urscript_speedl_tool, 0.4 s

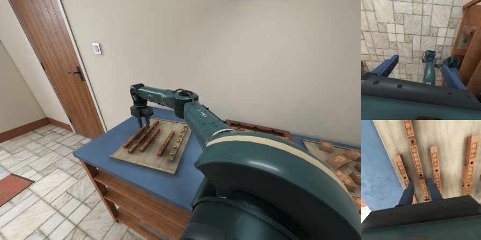R -207 390 607, 0 100 -1, 96 0 -29, 36. L -379 320 -179, -1 100 0, 54 1 84, 110. Base. Head -57 30. Camera 468, 0 50 87, 100 0 0

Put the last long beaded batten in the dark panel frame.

speedl(in_tool([0.006, 0.001, 0.073, 0.00, 0.00, 0.00]), a=5) # right
rq_move(189) # right
speedl(in_tool([0.000, 0.000, 0.000, 0.00, 0.00, 0.00]), a=5) # left
rq_move(0) # left
set_base([0.000, 0.000, 0.000])
set_head([0.00, 0.00])
